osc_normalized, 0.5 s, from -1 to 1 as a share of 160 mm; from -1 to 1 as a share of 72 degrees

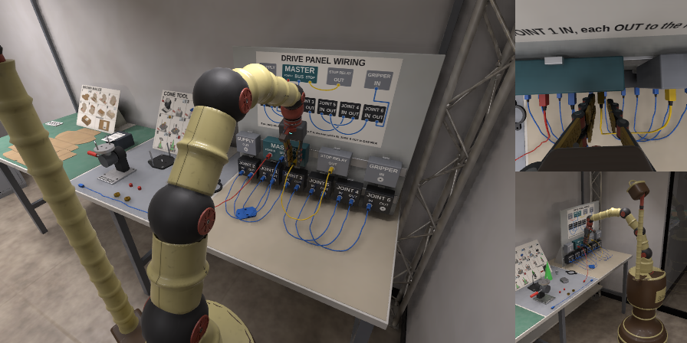R 702 193 205, 19 5 -98, 25 -97 0, 24. Base. Camera -60 -323 736, 62 58 -54, 67 -74 -3

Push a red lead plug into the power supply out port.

[-0.279, 0.105, 0.211, 0.000, -0.001, 0.017, 0.64, 0.000, 0.000, 0.000]
